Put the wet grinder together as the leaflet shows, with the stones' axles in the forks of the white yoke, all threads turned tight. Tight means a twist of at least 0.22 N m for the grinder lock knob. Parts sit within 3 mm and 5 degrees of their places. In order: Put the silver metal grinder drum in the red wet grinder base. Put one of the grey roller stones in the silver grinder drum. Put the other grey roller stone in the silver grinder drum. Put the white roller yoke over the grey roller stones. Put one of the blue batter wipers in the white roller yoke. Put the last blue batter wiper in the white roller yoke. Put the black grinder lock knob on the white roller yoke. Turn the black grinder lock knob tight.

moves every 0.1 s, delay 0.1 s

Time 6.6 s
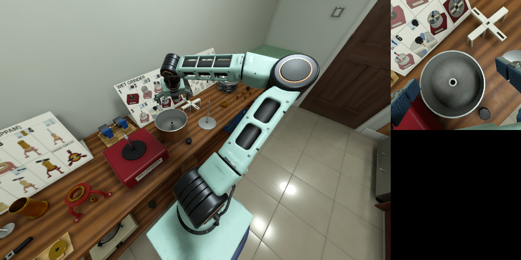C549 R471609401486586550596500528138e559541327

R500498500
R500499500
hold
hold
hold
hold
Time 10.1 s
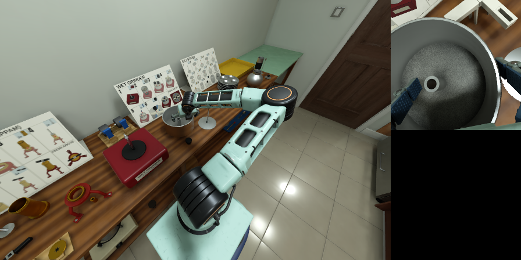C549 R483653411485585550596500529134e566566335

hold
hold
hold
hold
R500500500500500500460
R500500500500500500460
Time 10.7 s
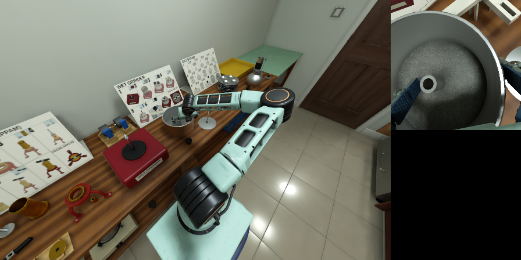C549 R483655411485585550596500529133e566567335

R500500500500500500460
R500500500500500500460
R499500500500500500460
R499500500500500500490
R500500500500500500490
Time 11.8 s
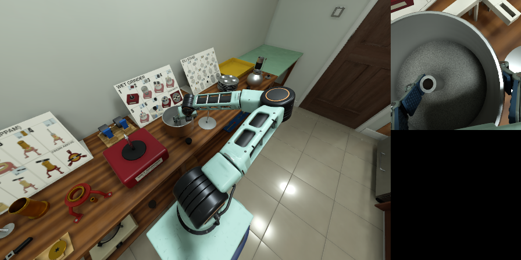C549 R483654411486586550596498529111e565564335

R500465499e503484489
R501452498500500502500e503481486
R500445498e503478484
R499442499500498502500e502477484
R498442498500493503500
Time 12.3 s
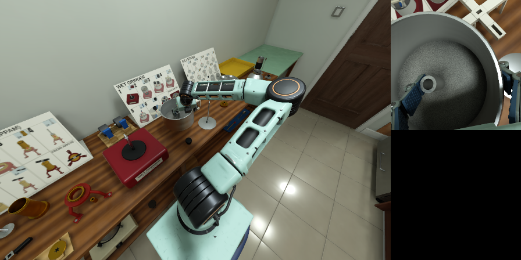C549 R483633410486586549595498531111e565553329

R497442497501488503500
R493445494501485503500
R489447491501483502500e507502492
R484453486500483502500e505505497
R481458482500484503500e502503500
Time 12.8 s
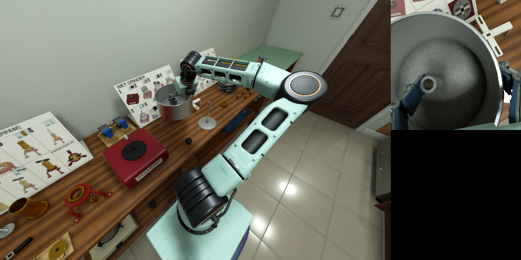C549 R479607407474586543583498555111e567550324

R475463477500483503500e500502502
R472468473500482503500
R467475469499482502500
R465481466499483502500
R462487463499484503500
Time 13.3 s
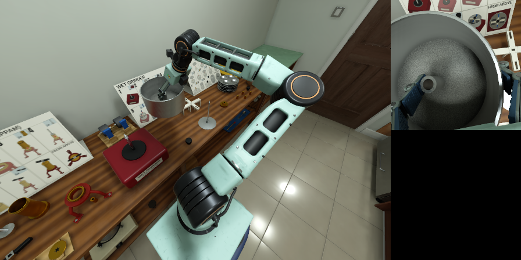C549 R464592394461586532560498580111e564549327

R463491462498485502500
R462494463497485502500
R462495463498485502500
R462495462498485502500e482505520
R463495462498485501500e478505522
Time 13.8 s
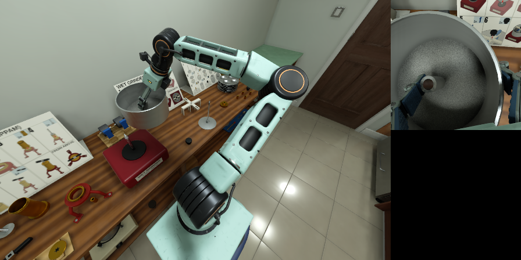C549 R443591374452586520535498594111e557549335

R464495465497485501500e476502520
R467495467497486501500
R472495471498488501500
R478496476498491501500
R484495482497494501500
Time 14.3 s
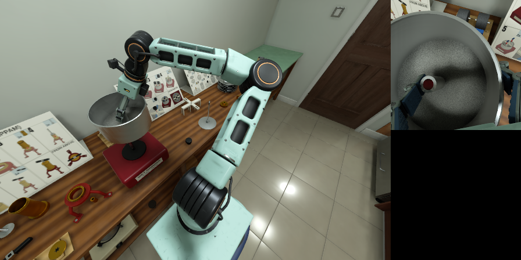C549 R425591357449586507510498599111e545548343

R490495488497496501500
hold
R501496498498499500500
hold
R501495499
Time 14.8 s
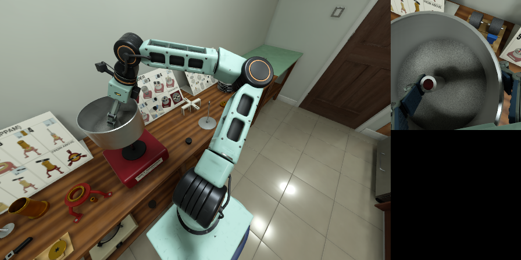C549 R420591353449586504505499600111e542548344

R501496499497500500500
R503502499496500499500
R505509499495500497500
R504512499
R502512498496500499500
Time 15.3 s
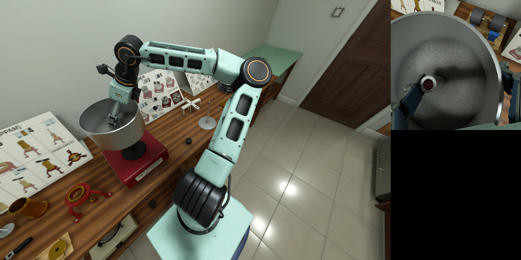C549 R421594353451587501505501600111e541549345

R502512498
R502511499
R502511499
R502511499
R502512499
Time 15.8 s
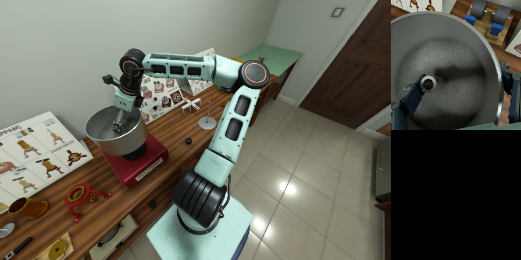C549 R421603353451587500505502600111e542552346

R502516498
R502521498
R501526498
R502536498
R500533496
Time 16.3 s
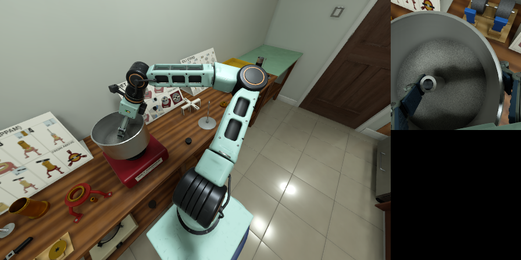C549 R421617353451587500505503600111e543556348

R502520496
R501514497
R501511497
R501508497498500500500
R501503497
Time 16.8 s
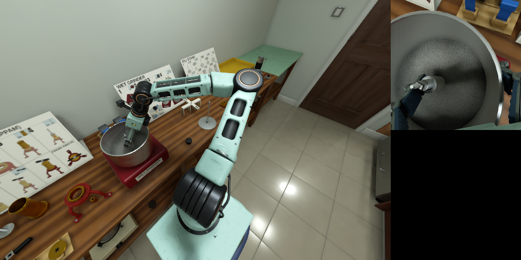C549 R421629353452587501505502600111e542559350

hold
hold
R501496500499500500500
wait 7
R501500500500500500521
hold
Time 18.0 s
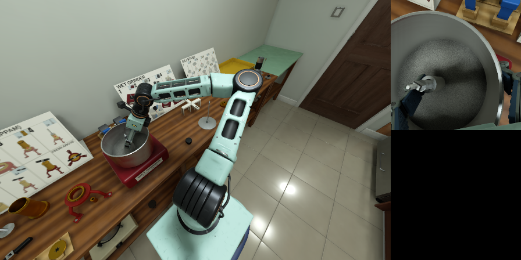C549 R421629353451587501505502600111e542559350

hold
hold
hold
hold
hold
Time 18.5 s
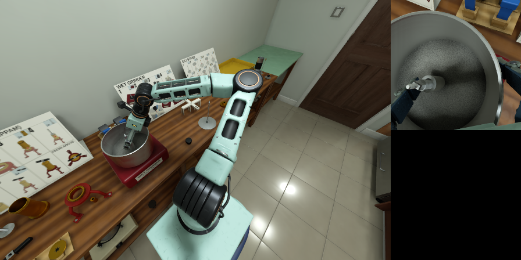C549 R421629353451587501505502600132e542559350

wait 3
R499499499499500500500
hold
R499500500
hold
hold
R500498500
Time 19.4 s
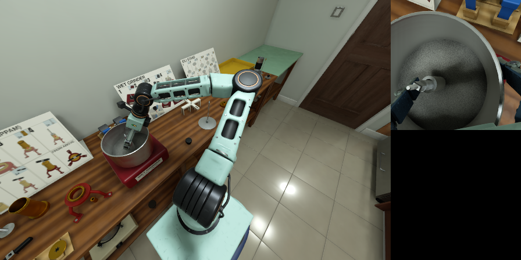C549 R420629353451587500505503600132e542559350

R501491498
R501481498
R501467498
R500457500
R496451503e494486496
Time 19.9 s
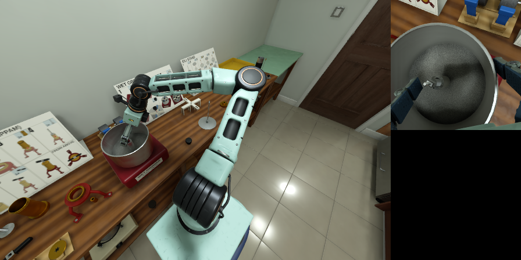C549 R421616352451587500505503600132e543554347

R490453507500499499460e487488501
R479466515501494499460
R467480524503488498460
R460493530504486498460
R458499531505486499469
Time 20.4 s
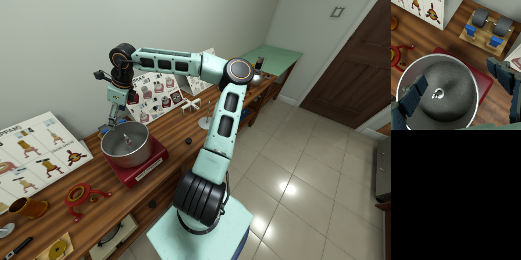C549 R408600362454589496490500600100e526552353

R459501531505487499500
R458502533506487500500
R458505532506487500500
R458508532506486500500
R460513530507485501500
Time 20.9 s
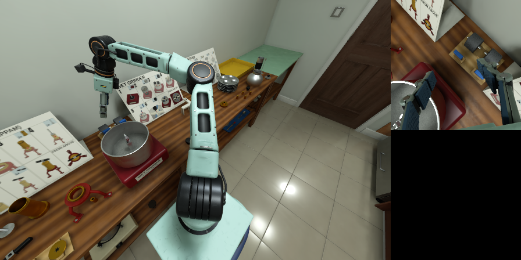C549 R386601379457590491465492593083e498558359

R463519528507484501500
R468526525507484501500
R472532522507484502500
R478539518507484503500
R482545514507484503500
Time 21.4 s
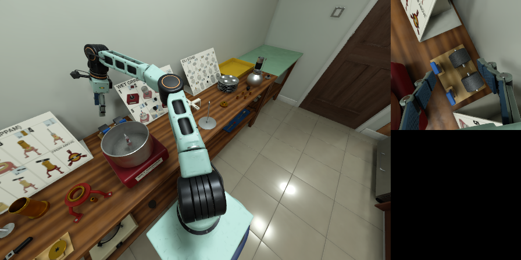C549 R370616391458590488438482577083e475570358

R488547510506486502500
R494543505505488502500
R498534503504493502500
R499523501502497501500
R500511500
